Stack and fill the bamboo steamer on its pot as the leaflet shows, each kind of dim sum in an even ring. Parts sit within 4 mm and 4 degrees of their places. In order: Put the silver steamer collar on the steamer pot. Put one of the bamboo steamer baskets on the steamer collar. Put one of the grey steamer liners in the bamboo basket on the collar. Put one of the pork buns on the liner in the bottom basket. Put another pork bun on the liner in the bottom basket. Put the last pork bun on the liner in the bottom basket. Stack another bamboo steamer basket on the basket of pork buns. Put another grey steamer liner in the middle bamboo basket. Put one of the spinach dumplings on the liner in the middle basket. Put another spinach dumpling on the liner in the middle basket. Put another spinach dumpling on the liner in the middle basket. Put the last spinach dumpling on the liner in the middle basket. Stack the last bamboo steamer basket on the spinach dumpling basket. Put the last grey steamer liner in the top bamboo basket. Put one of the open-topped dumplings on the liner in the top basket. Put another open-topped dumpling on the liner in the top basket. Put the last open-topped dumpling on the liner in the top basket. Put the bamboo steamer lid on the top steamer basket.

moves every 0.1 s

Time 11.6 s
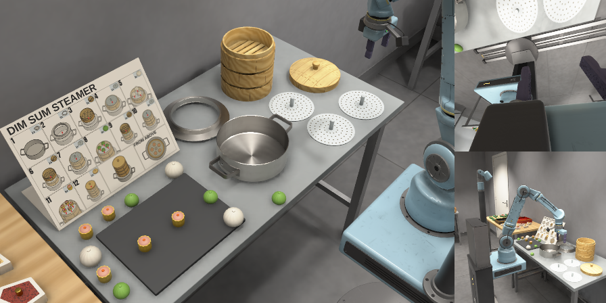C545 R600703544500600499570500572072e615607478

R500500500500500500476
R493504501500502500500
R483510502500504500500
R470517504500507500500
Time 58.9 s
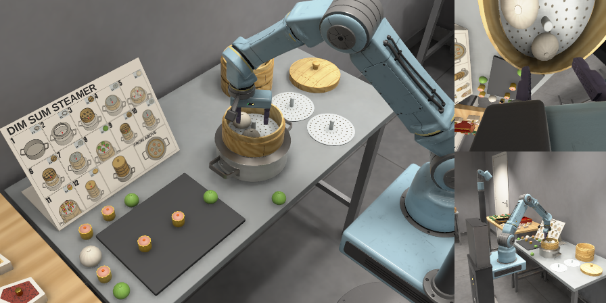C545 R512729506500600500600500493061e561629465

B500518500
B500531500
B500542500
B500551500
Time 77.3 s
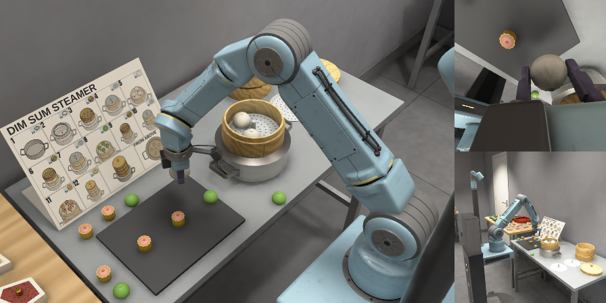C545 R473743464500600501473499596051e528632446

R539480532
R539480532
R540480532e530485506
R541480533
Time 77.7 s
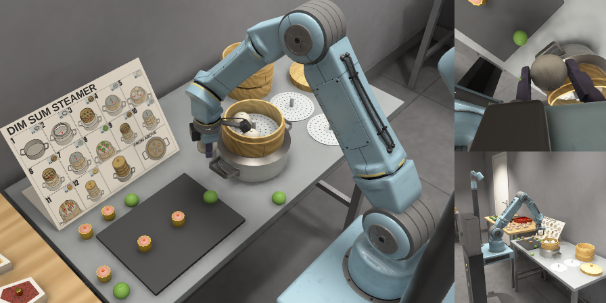C545 R493733481500600500473500596051e542625450

R542484533
R542489534
R543491535
R542493534
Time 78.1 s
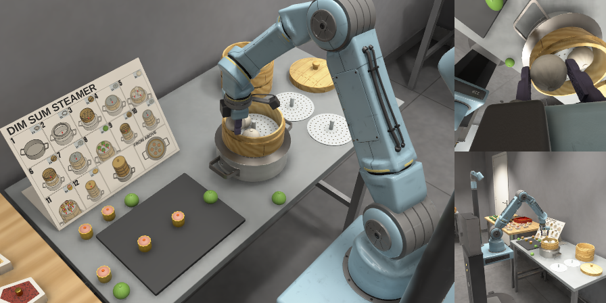C545 R511728495500600500473500596051e554622454

R542495533501500500500
R541498533
R533504527
R525510520
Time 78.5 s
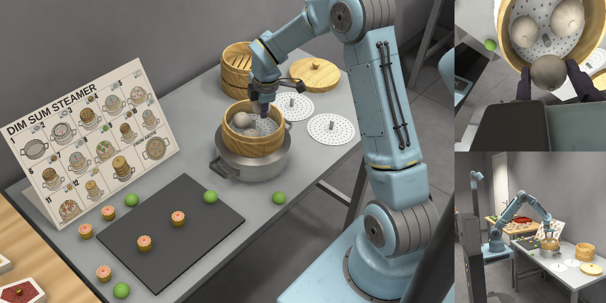C545 R528727509500600501473499596051e564622460

R515510511
R508505506
R503502503
hold
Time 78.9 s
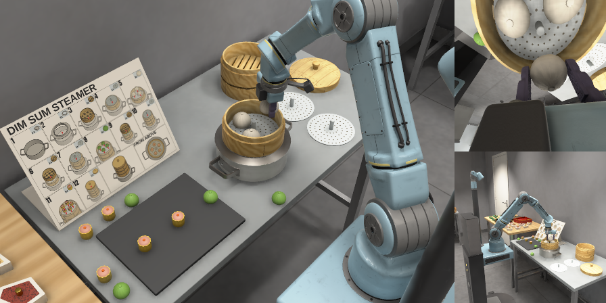C545 R532730513500600501473499596051e566624463

hold
hold
R501510500
R502521500499500500500
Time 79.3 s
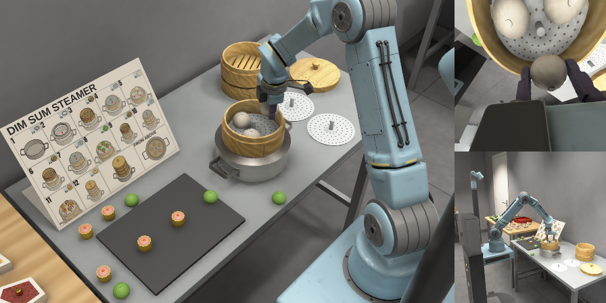C545 R533733513500600501473499596051e565625464

R502528501
R501528500
R500523499
R500517500
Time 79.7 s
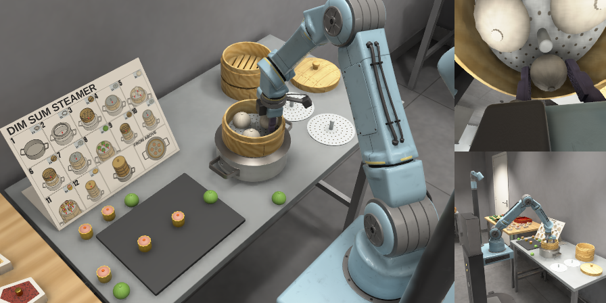C545 R533744513500600500473500596051e563631470

R500511500
R500508500
hold
R500501500500500500510
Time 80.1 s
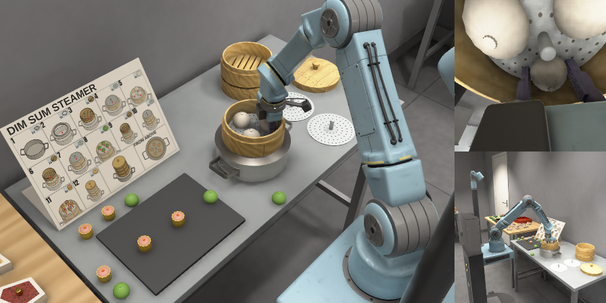C545 R533747513500600500473500596051e562633471

hold
hold
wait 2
R500499499
R501497497
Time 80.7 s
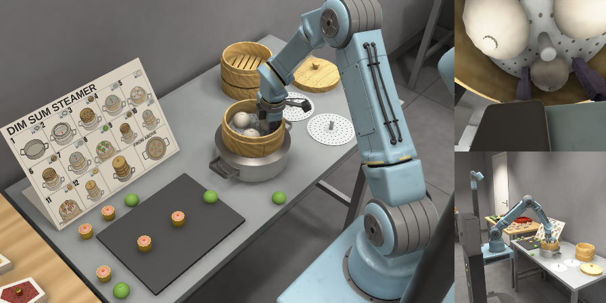C545 R533747513500600500473500596061e562632471

R501491498
R500483499
R500473500
R500467500
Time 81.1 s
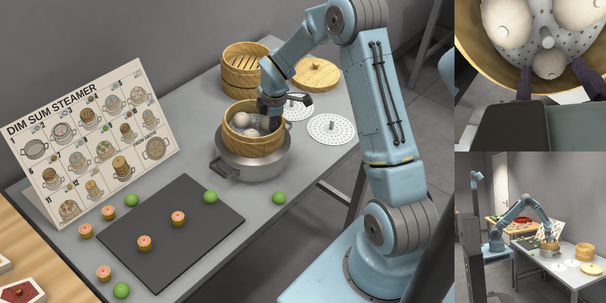C545 R533739512500600500473500596061e564628467

R500471501
R500479500
R500490500
hold
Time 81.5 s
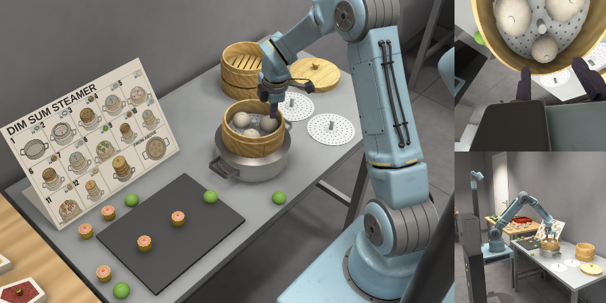C545 R533730512500600500473500596061e566624463

hold
hold
B500499500
B500491500
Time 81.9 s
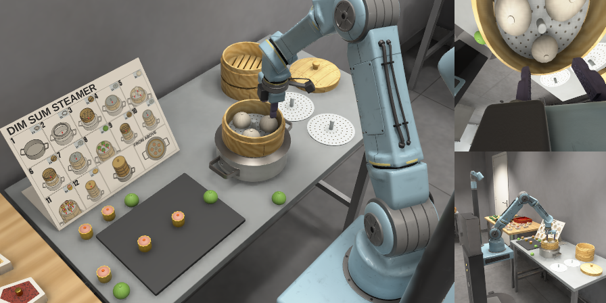C545 R533730512500600500473500596061e566624463

B500478500
B500463500
B500452500
B500447500
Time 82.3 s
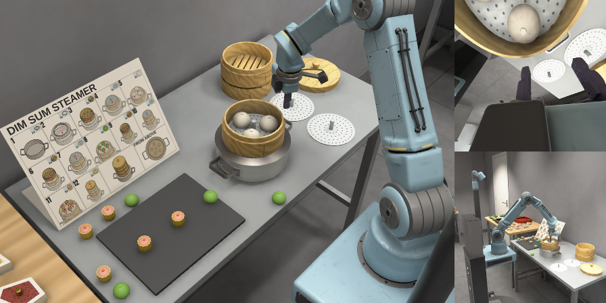C545 R545730525500600500473500596061e576624473

B500449500
B500455500
B500466500
B500481500
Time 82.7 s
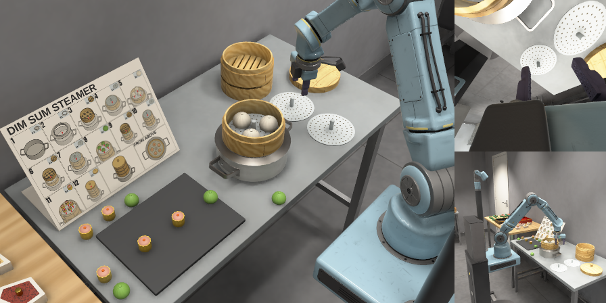C545 R558730538500600500473500596061e590624487

hold
hold
hold
hold
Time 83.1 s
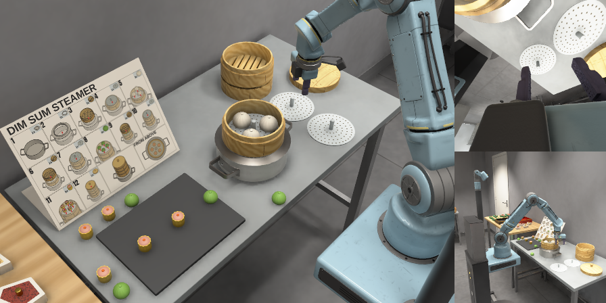C545 R558730537500600500473500596061e591624488

hold
R494501509500500500467
R486503520
R478505530
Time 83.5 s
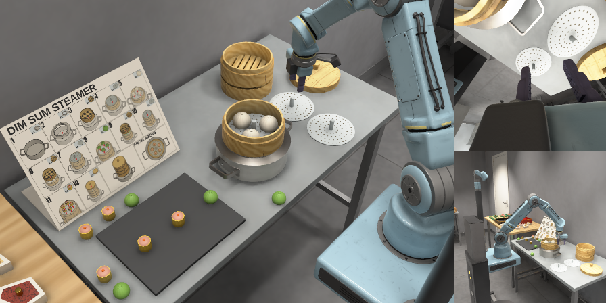C545 R553731543500600500473500596042e589627491

R474505537
R472506541
R471507541
R471507541
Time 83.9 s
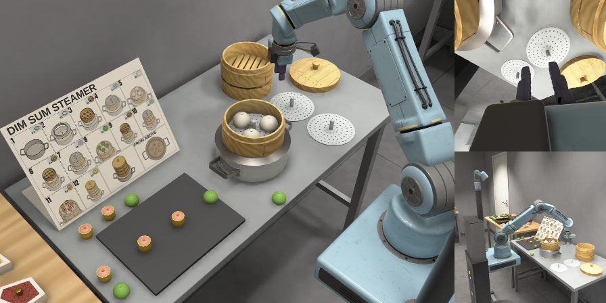C545 R541733560501600499473501596028e581640501

R472506540
R474507538
R477508533
R481509528501500500500
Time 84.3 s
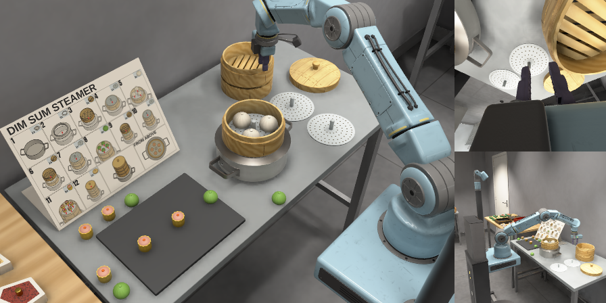C545 R531736574501600499473501596028e573659510

R485511522
R490509514
R495506508
R497502504
